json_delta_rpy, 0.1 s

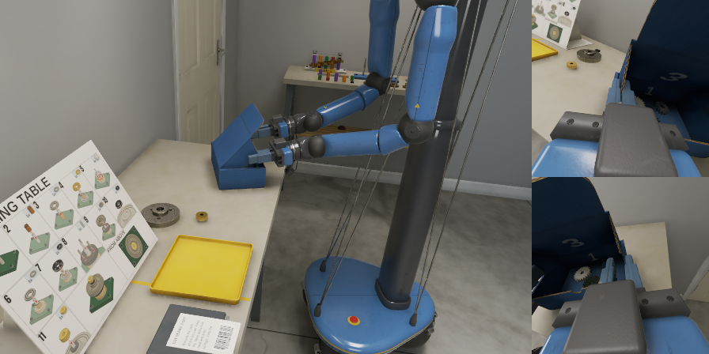R 507 -88 106, 97 11 -19, 11 -99 -4, 20. L 518 120 102, 97 21 -13, 22 -97 5, 6. Base. Camera 589 1351 666, -9 -89 -45, -100 7 6

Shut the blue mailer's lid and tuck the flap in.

{"right": {"position": {"x": -1.1, "y": -1.7, "z": 0.3}, "rotation": {"roll": 0.0, "pitch": 2.3, "yaw": 0.0}}, "left": {"grip": 0.01}}
